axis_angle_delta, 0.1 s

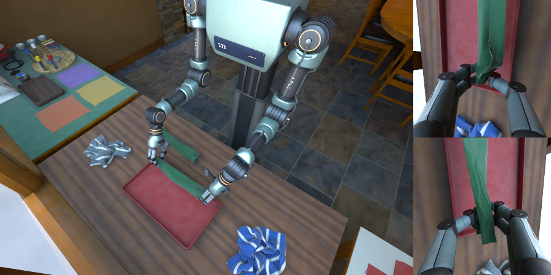R 533 -139 870, 42 28 -86, 90 -1 43, 0, tips 0 -8 144, 12 10 145, -12 9 145. L 536 157 870, 41 -28 -87, -90 1 -43, 0, tips 0 7 144, 12 -9 146, -12 -8 146. Base. Camera 802 367 1724, -49 -38 -78, -61 79 0

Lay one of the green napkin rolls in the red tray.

right position: 3.1 0.3 0.1; rotation: -0.06 -1.00 0.00 3.1; gripper: 0.1; thumb: 0.0 1.2 -0.6; index: 0.0 -1.1 -0.4; middle: 0.0 -1.0 -0.4
left position: 3.0 0.3 0.1; rotation: 0.00 -1.00 0.00 3.0; gripper: 0.0; thumb: 0.0 -1.3 -0.6; index: 0.0 1.1 -0.5; middle: 0.0 1.1 -0.5
base: 0.0 0.0 0.0
